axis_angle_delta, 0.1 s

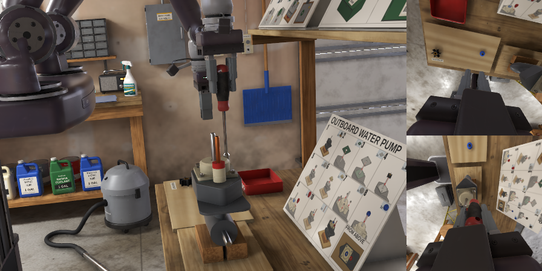R 445 -62 390, 0 -2 -100, 99 15 0, 33. L 437 184 284, 0 0 -100, 1 -100 0, 19. Base. Camera 267 -1110 533, 12 97 -23, 99 -14 -7

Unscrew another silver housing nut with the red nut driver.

right position: -0.1 0.0 -0.1; rotation: 0.01 0.03 1.00 28.5; gripper: 2.3
left rotation: -0.23 -0.03 -0.97 0.1
base: 0.0 0.0 0.0
